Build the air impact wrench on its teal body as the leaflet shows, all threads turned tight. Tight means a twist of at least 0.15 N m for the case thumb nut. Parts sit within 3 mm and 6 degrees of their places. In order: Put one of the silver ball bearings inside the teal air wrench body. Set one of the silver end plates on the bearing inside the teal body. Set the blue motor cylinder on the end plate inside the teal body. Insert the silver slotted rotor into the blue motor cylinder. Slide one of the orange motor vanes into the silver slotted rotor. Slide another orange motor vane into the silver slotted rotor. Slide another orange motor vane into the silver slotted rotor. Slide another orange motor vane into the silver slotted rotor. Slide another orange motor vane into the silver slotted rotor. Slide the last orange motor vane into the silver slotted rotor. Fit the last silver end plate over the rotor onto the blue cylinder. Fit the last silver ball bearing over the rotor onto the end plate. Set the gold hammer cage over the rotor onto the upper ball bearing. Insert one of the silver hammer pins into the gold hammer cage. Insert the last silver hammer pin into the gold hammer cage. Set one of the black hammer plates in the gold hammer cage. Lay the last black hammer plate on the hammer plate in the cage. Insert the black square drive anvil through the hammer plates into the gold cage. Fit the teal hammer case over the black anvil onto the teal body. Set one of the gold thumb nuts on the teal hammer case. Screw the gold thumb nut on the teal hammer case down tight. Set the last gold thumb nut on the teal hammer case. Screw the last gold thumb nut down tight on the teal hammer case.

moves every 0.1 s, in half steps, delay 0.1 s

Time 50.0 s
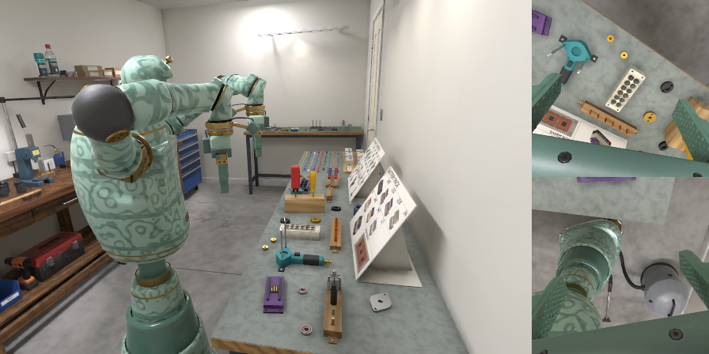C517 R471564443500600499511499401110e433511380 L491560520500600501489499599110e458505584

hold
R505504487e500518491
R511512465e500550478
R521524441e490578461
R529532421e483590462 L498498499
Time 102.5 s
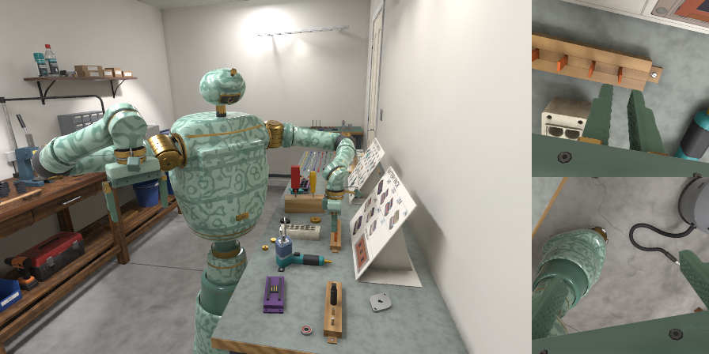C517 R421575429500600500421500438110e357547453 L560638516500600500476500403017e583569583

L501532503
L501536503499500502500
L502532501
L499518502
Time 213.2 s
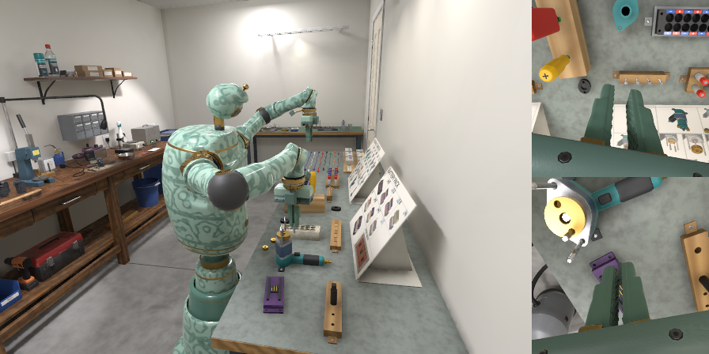C517 R518610478501600499594499465006e478558417 L553575635500600500544500590014e497545674

R474508586
R480530566502498501500
R486544536
R493548514
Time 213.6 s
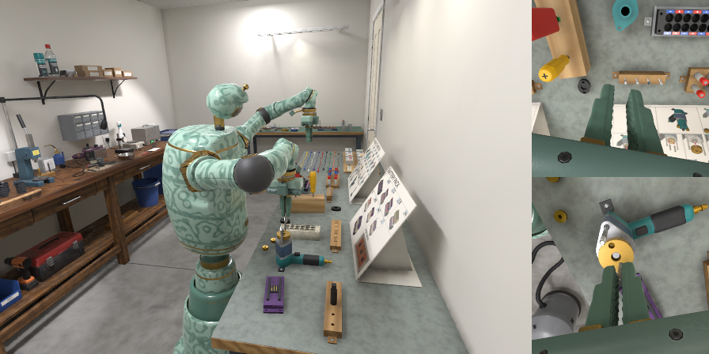C517 R513612496500600499595500468006e492553426 L553575636500600500544500590014e497545674

R496534503
hold
R499500502
hold
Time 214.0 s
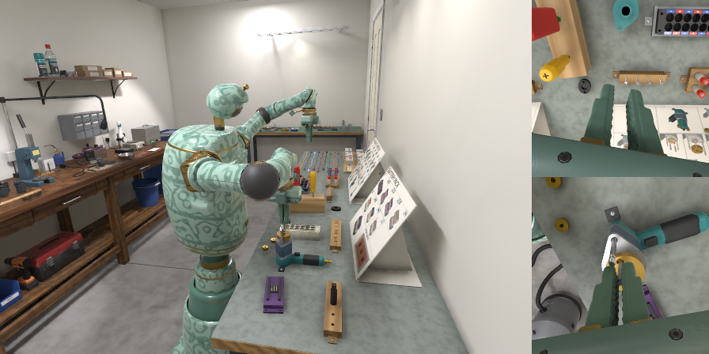C517 R512619498500600500595500468006e494557427 L553575635500600500544500590014e497545674

R500500500
R498508499
R498514499
R498518499
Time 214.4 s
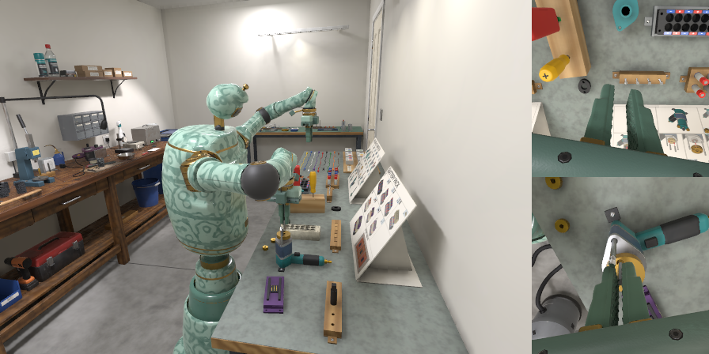C517 R512619498500600500595500468006e494558427 L553575636500600500544500590014e497545674

R498516499
R500510500
hold
hold
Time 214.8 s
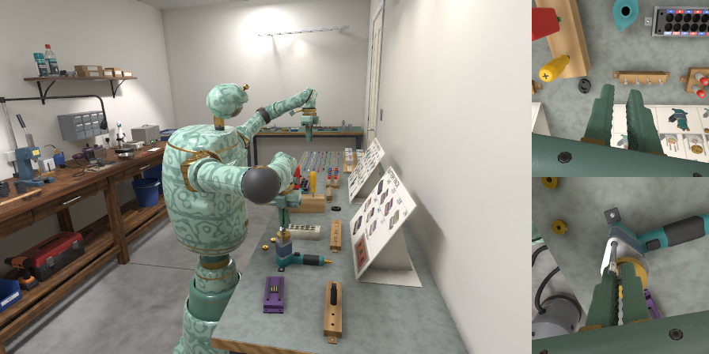C517 R512623498500600500595500468006e494560427 L553575636500600500544500590014e497545674

hold
R498500499500500500511
hold
hold
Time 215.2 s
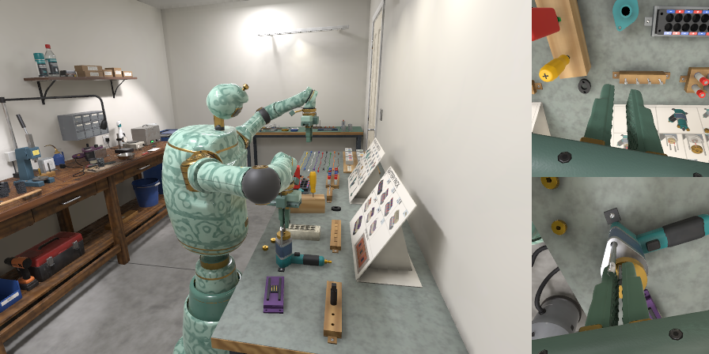C517 R512623498500600500595500468007e495560427 L553575636500600500544500590014e497545674

hold
hold
hold
hold
R499496502 L500500500
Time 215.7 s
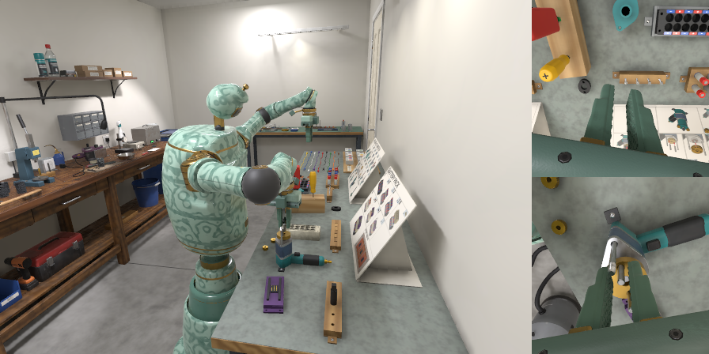C517 R512623498500600500595500468017e494560427 L553575636500600500544500590014e497545674

R499488502e499484502 Le500494500
R500480500499500497500e495472502 Le497490501
R498474499e492466503 L498500499e496486503
R497472501e492462503 Le495484504
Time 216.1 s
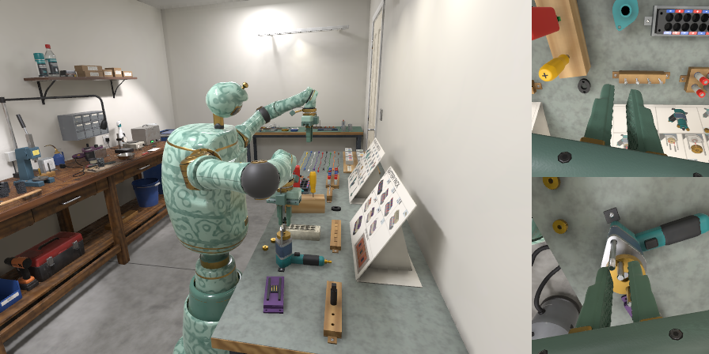C517 R512620498501600500595499468017e494557427 L553575636500600500544500590014e497544674

R500466500e491458504 Le494480504
R498464499e490458502 Le494480504
R498460499e490456502 Le494480504
R500458500e490454502 Le495480504
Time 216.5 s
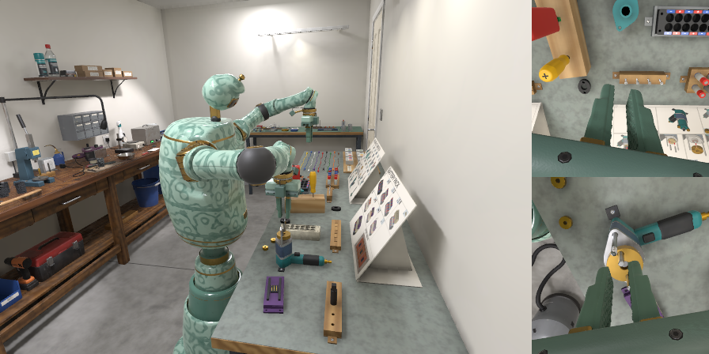C517 R512612498501600500595499468017e492548428 L553575635500600500544500590014e496540675

R499458502e491454504 Le494476504
R500460500e492456503 Le494474504
R498464499e492460503 Le494474504
R498468499e492460503 L498498499e494472504
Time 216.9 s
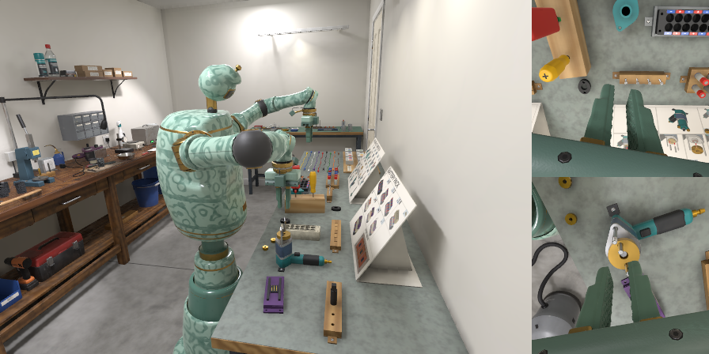C517 R512603498501600500595499468017e490538429 L553576635500600500544500590014e495535675

R500474500e495466502 Le494476504
R500480500e496474503 Le497480501
R500486500e497482501 L500498500
Re499490502
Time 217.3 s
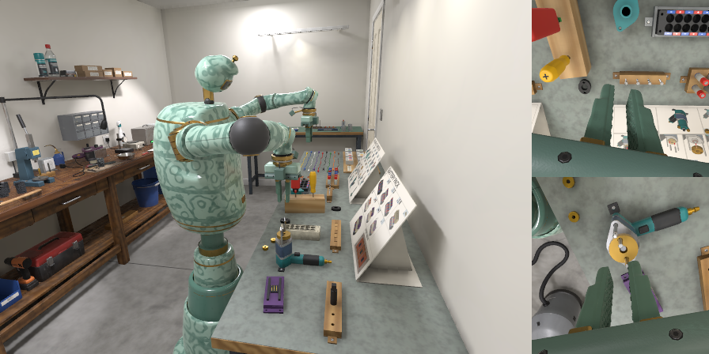C517 R512599498501600500595499468017e489531429 L553576635500600500544500590014e494530676

hold
hold
R501510525502488501505
R503522551502478501511
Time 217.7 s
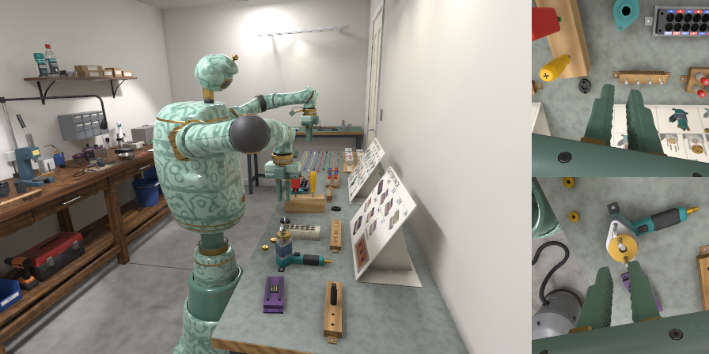C517 R512598498501600500595499469017e489530430 L553575635500600500544500590014e494529676

R505530570500470500500
R506534581500464500507
R506536586500460500500
R506538586500460500507
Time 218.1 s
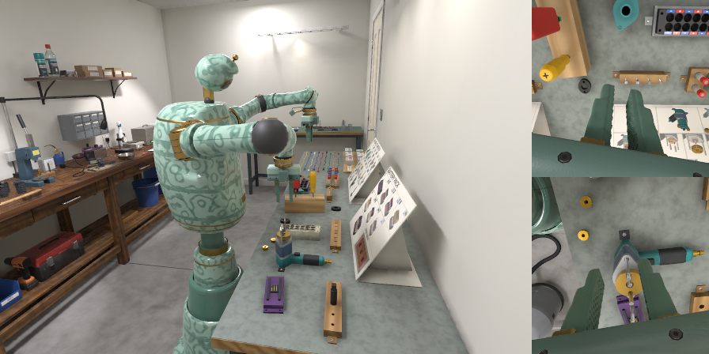C517 R513605514500600500600500492035e501534441 L553575635500600500544500590014e494529676

R505538588500462500500
R506538589501462498507
R507538587501462498500
R506538586502462501506
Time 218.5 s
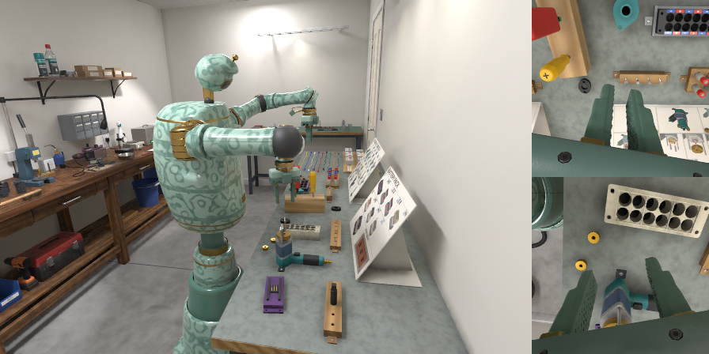C517 R514614533500600500598501520049e512541459 L553575635500600500544500590014e494529676

R506538586502460501500
R506538586501462498500
R506538589501462498500
R506538586501462498500
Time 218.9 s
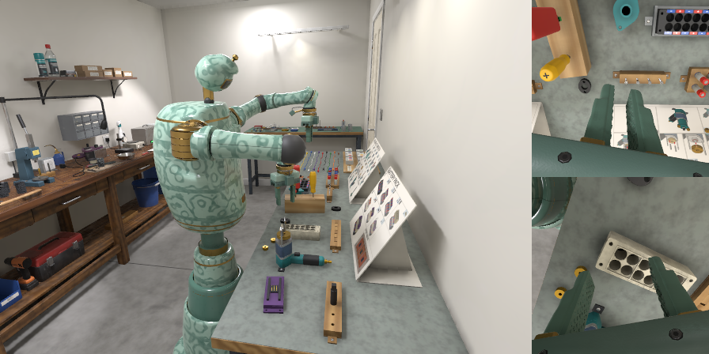C517 R515622551499600500588501547055e517550478 L553575635500600500544500590014e494529676

R506540584503460499500
R507542578503460499500
R506554559501462498500
R501566537501464498500
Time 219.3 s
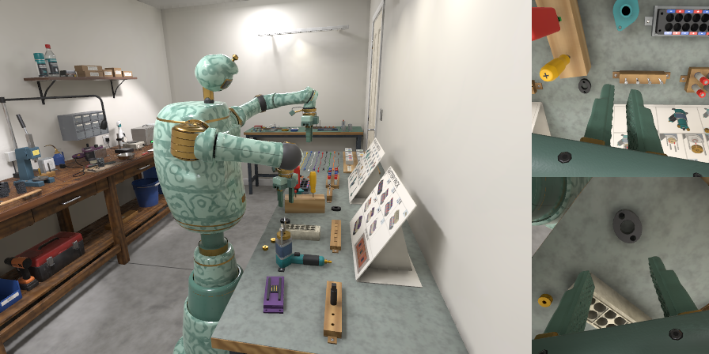C517 R517631569499600500571501570055e516559495 L553575635500600500544500590014e494529676

R500572518500466500500
R501562503500472500500
R501538498501484498500
hold
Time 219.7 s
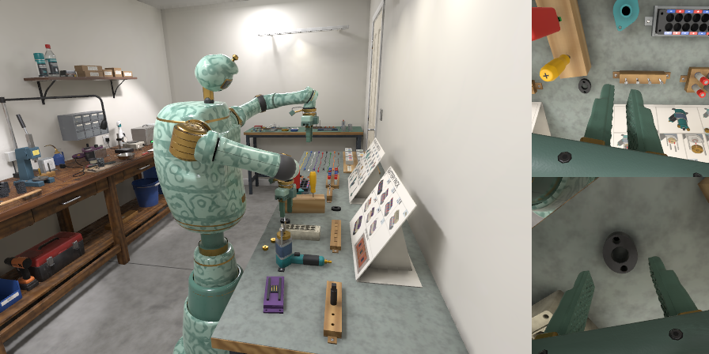C517 R517645573499600500553501585055e512570502 L553575635500600500544500590014e494529676

hold
hold
hold
R494516504
R489532508
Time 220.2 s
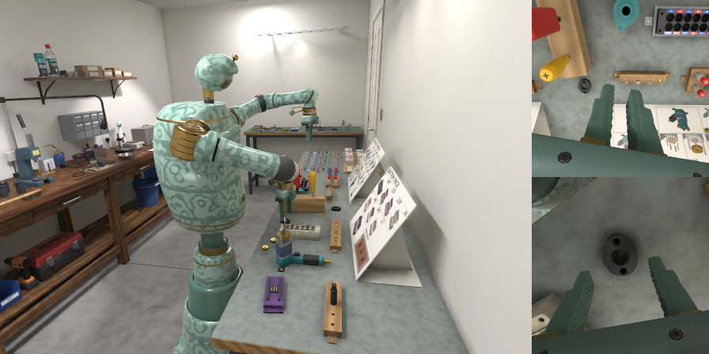C517 R517645573500600500553500585055e511571502 L553575635500600500544500590014e494529676

R492536507
R496530503
R497518501
R498506499
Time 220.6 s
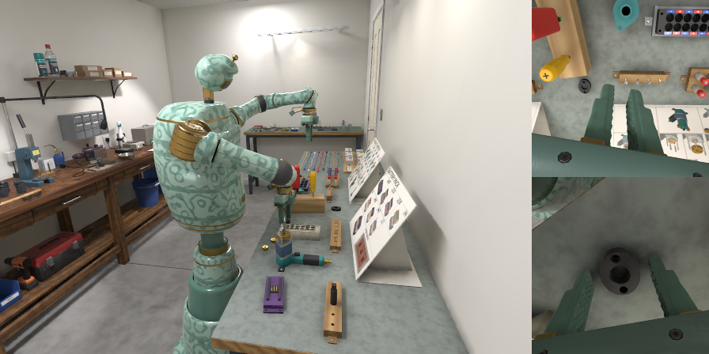C517 R516652574499600500553500585055e509576504 L553575635500600500544500590014e494529676

hold
R498500499498500499460
R500500500498500499460
R500498500500500500461
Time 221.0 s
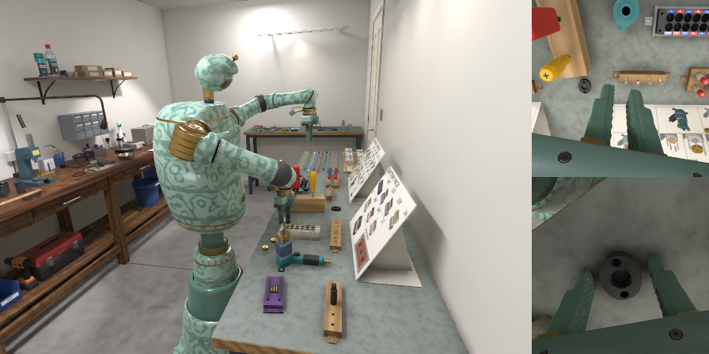C517 R516653574500600500553500585039e508576504 L553575635500600500544500590014e494529676

hold
hold
R500486500
R500474500
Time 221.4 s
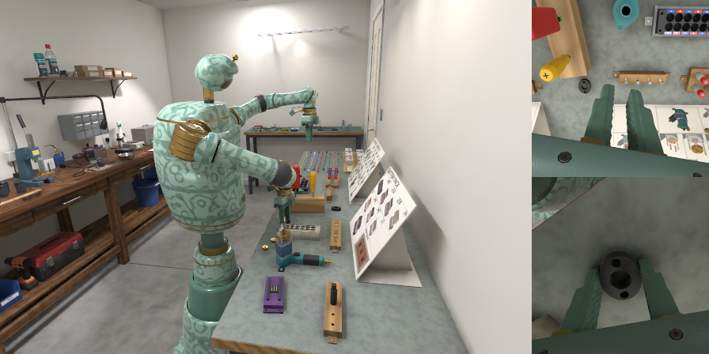C517 R516653574500600500553500585037e508576504 L553575635500600500544500590014e494529676

R500468500
R499470502
R500482500
R498492499
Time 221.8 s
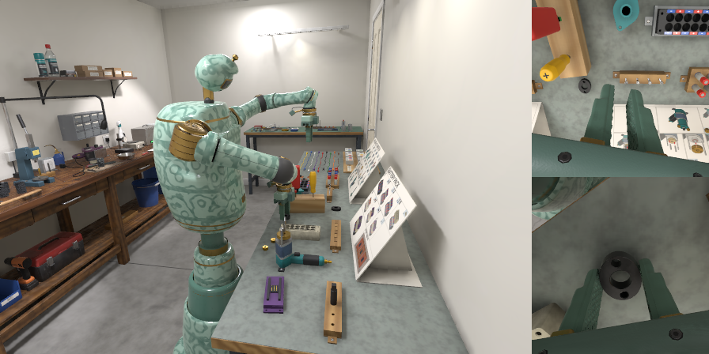C517 R516647574500600500553500585037e510573504 L553575635500600500544500590014e494529676

hold
hold
R500474500500508500500
R501446498500518500500
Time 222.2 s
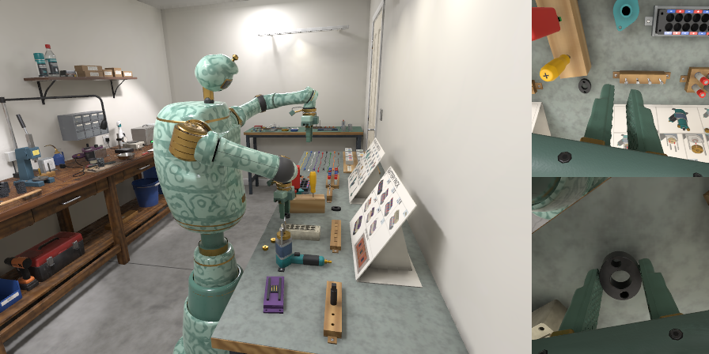C517 R516647574500600500553500585037e510572503 L553575635500600500544500590014e494529676

R499424488500528500500
R498418472500534500500
R497430440500536500500
R495448412500538500500
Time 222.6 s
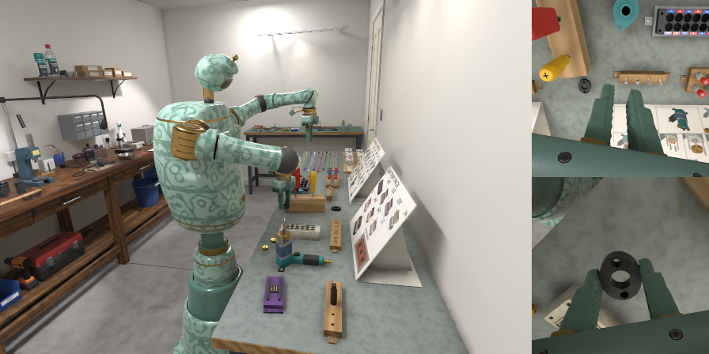C517 R516633571500600500568500574037e514562499 L553575635500600500544500590014e494529676

R493458400499538502500e510462402
R494462394499538502500
R493464395499536502500
R491464394499536502500
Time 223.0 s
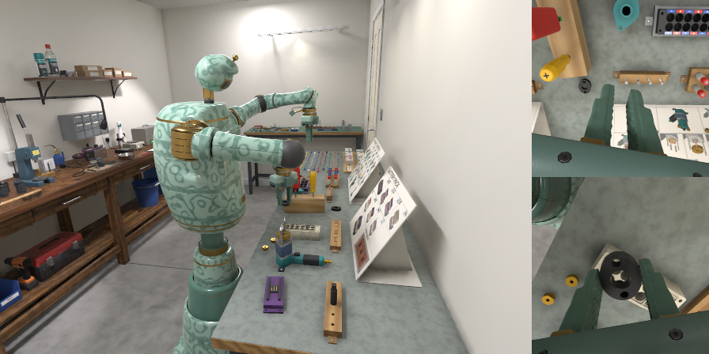C517 R515623551500600500585500552037e516553479 L553575635500600500544500590014e494529676

R493462395497538501500
R493462395497538501500
R493464395499538502500
R493468395500536500500
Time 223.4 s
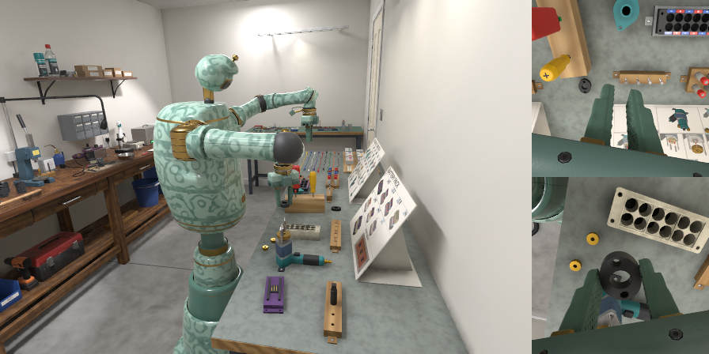C517 R513615529500600500596500527037e511544457 L553575635500600500544500590014e494529676

R493474391500536500500
R492482393499536502500
R493494404499534502500
R494508419497532501500
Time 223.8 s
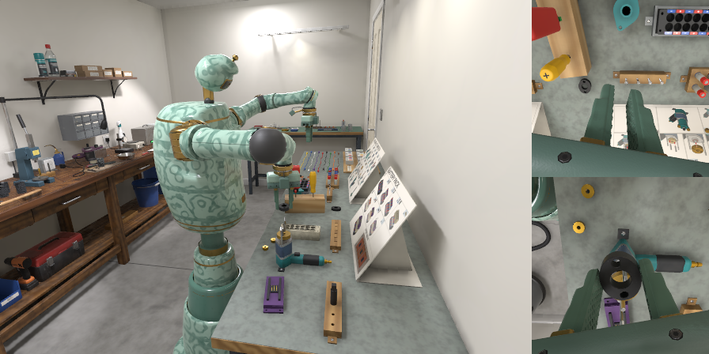C517 R512610506500600501600500501037e497538436 L553575635500600500544500590014e494529676

R496526442497528501500 L499500502
R499538463498524499500
R498528481500514500500
R498510495500506500500
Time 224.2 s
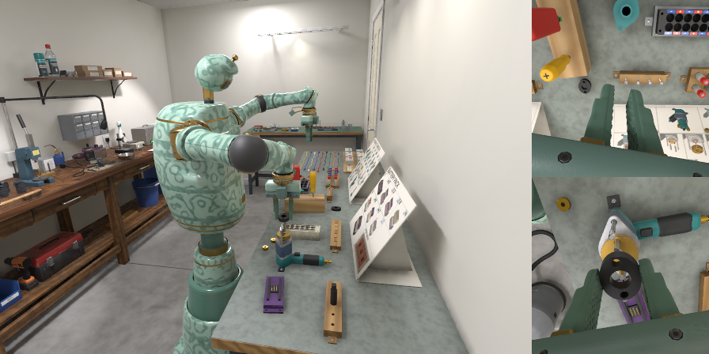C517 R511614493500600500598500480037e488541427 L553575635500600500544500590014e494529676

hold
hold
R499508502
R497518505
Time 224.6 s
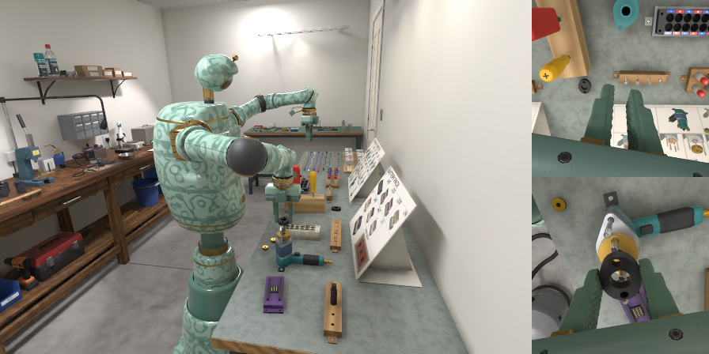C517 R511616493500600500597500477037e487542426 L553575636500600500544500590014e494529676

R497520505
R497518501
R498510499
hold
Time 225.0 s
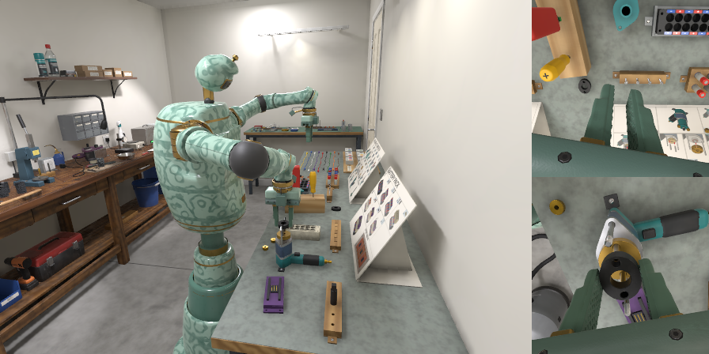C517 R511620493500600500597500477037e488544427 L553575635500600500544500590014e494529676

R500498500
hold
R500502500
R500512500
R498522499
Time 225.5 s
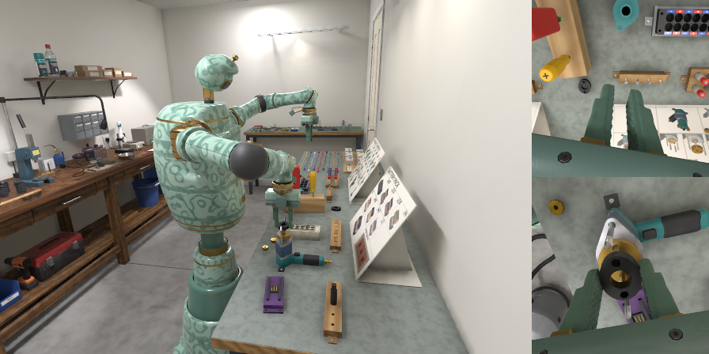C517 R511621493500600500597500477037e488545427 L553575635500600500544500590014e494529676

R498526499
R498522499
R498514499
hold
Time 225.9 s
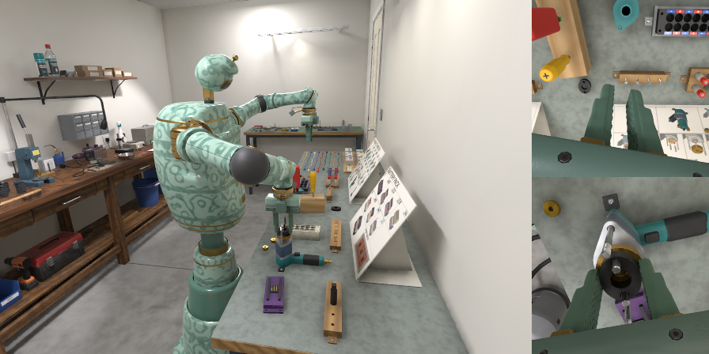C517 R511626493500600500597500477037e488548427 L553575635500600500544500590014e494529676

R500500500
hold
R500500500500500500511
hold
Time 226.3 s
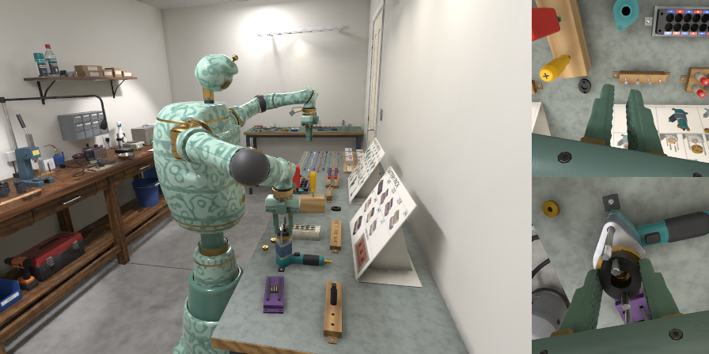C517 R511626493499600500597500477037e488549428 L553575635500600500544500590014e494529676

hold
hold
hold
hold
R498496499 L501500498500502500503
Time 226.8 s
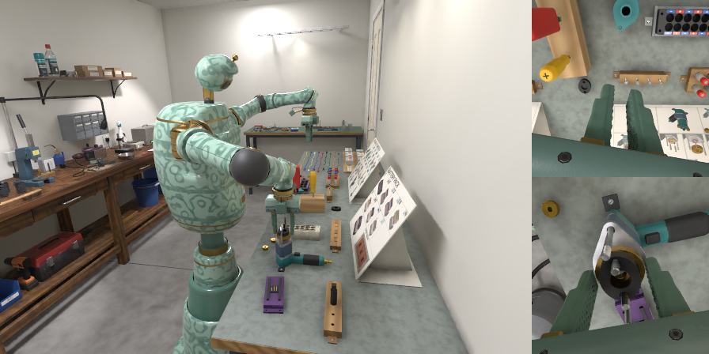C517 R511626493499600500597500477048e488549428 L553575635500600500544500590014e494529676

R498476499 L506512492500516500500
R499450493 L512524486500532500505
R498432474 L514530480500538500500
R494422454 L514530480500540500503
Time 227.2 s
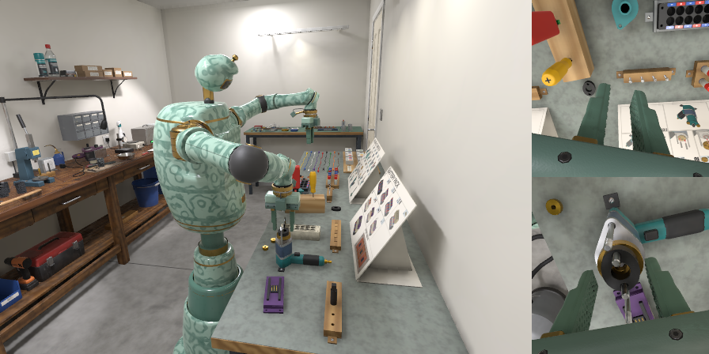C517 R511621493500600500597500477048e487545427 L555578634500600500554500584021e496530675

R492428433 L514530480499538497500
R491436421 L514530480499538497504
R490438414 L514530480500540500500
R490440414 L514528480500538500503
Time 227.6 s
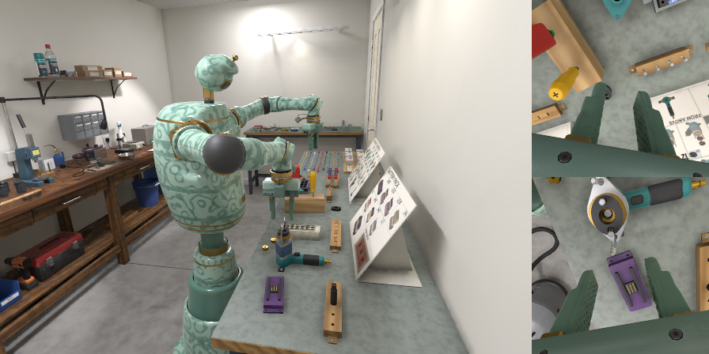C517 R509606479500600500597500477048e472538418 L558585630500600500576500565028e500532673

R490440414 L514530480500538500500
R490440414500500500500 L516530481501538498504
R490442414 L516530481499538497500
R491440412 L514530480498538499503
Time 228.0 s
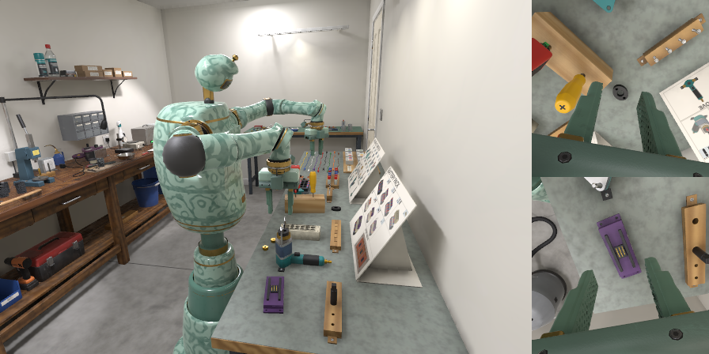C517 R507593461500600500597500477048e453537412 L561591626500600501591500541035e504534670

R491440412 L514530480500538500500
R491444417499500502500 L516530481500538500504
R492452428 L516530481501540498500
R494464445 L515530483501540498503
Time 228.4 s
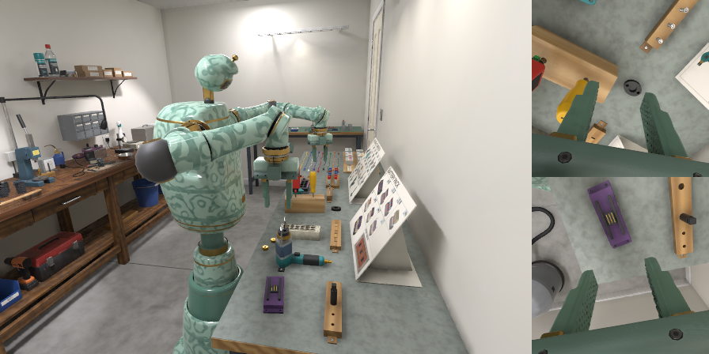C517 R505580443500600500597500477048e441539410 L565598621500600500599500513042e509537667

R498480470 L514530482498538499500
L514530480498538499504
L516530481500538500500
L516530481501538498503e518512482
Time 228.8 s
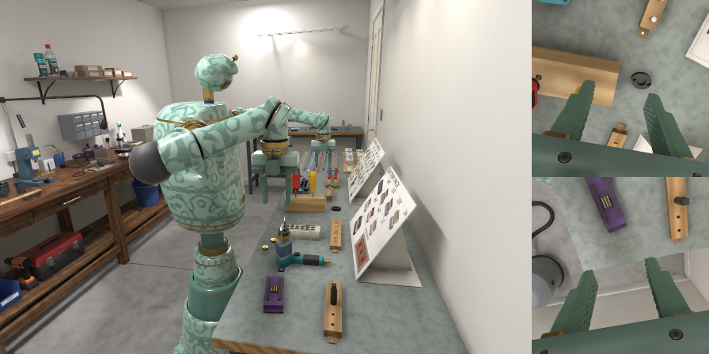C517 R505575436500600500597500477048e438539410 L568605617500600500599500483049e513541663

L514528480501538498500e519510480
L514530480500538500503
L516530481498538499500
L515530483498538499500
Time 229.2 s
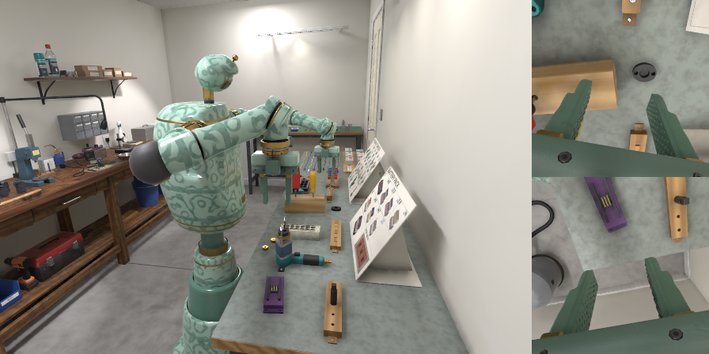C517 R505575436500600500597500477048e439539410 L572611613500600500590500456055e517543659

L514530482501538498500
L514528480501538498500
L514530480501538498500
L516530481500538500500
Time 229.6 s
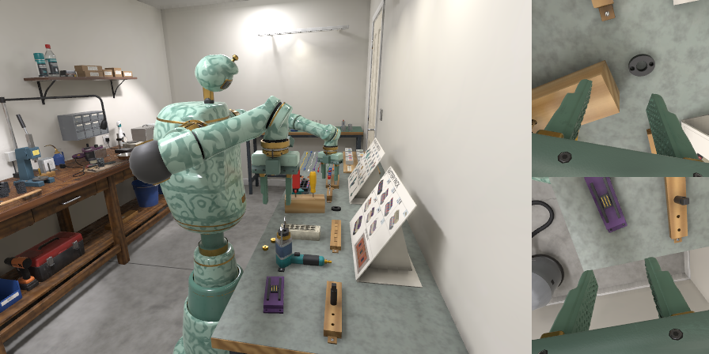C517 R505575436500600500597500477048e439539410 L575618609500600500573500432055e521548654

L516530481498538499500
L516530481499538497500
L514532482501540498500
L513530484501540498500
